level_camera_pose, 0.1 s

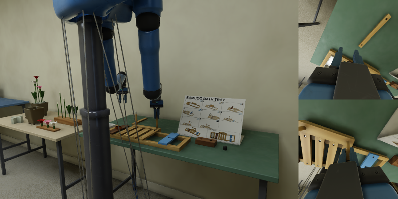R 45 376 1455, 0 100 0, 100 0 -2, 13. L -235 313 1761, 0 100 0, 99 0 -11, 36. Base. Camera 1306, 0 17 99, 100 2 0
R511594614500600500600500498013 L441578690500600500599500489036 B500500500

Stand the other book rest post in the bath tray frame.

R511597614500600501600500498000
